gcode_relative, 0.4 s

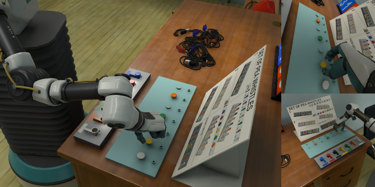R 563 -435 45, 4 3 -100, 77 63 5, 28, tips 15 25 124, 23 68 125, 7 68 125, -10 40 66, -21 39 59. Camera 570 -971 701, -5 75 -66, 100 7 0

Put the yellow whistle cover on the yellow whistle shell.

G91 G1 X-0.3 Y0.9 Z-5.2 A0.1 B0.1 C-0.5 S28.9
